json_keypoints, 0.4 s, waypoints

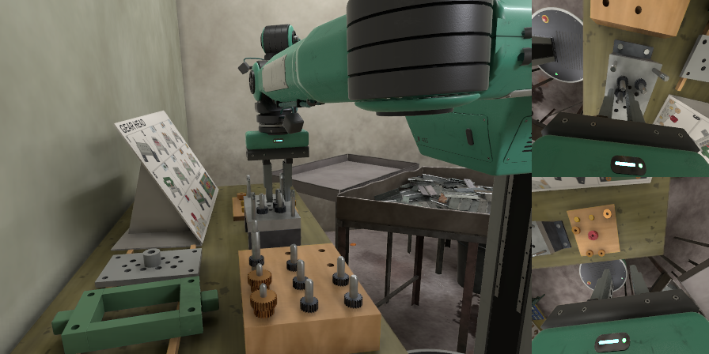R 421 -289 1048, 1 1 -100, 0 -100 -1, 36. L 491 14 943, 0 0 -100, 100 -6 0, 22. Camera 617 655 1141, -15 -96 -24, -99 17 -4
{"right": {"points": [419.6, -290.0, 1168.0, 420.8, -261.2, 1048.2, 420.8, -317.2, 1047.9]}, "left": {"points": [491.3, 13.7, 1062.8, 512.0, 12.2, 942.7, 469.9, 14.8, 942.8]}}

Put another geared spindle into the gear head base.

{"right": {"points": [419.6, -289.7, 1168.1, 420.9, -261.1, 1048.2, 420.8, -317.0, 1047.9]}, "left": {"points": [491.5, 25.4, 1103.0, 512.4, 23.8, 983.0, 470.3, 26.4, 983.0]}}
